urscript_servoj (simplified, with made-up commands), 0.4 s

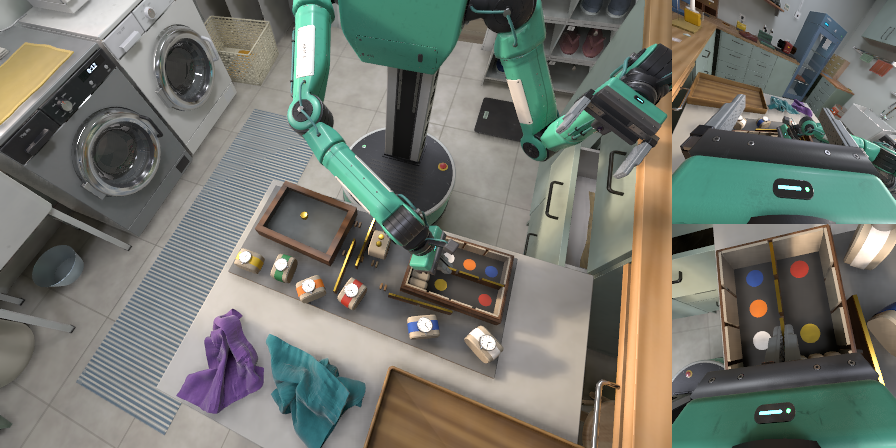R joints 69 -14 -84 47 -90 52 -38, 623 312 50, 0 61 -79, 100 1 0, 4. L joints 11 31 49 134 -102 80 4, 463 456 396, 93 -35 -7, -32 -91 27, 110. Torso joints 592. Camera 945 240 884, -36 -27 -89, -39 91 -12
right: servoj([1.2104, -0.2519, -1.4624, 0.8199, -1.5787, 0.9134, -0.6601])
right: rq_move(246)
left: servoj([0.1848, 0.5468, 0.8621, 2.3399, -1.7771, 1.3934, 0.0665])
left: rq_move(0)
set_torso([0.592])

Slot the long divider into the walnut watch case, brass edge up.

right: servoj([1.2138, -0.2546, -1.4676, 0.8195, -1.5820, 0.9186, -0.6523])
right: rq_move(214)
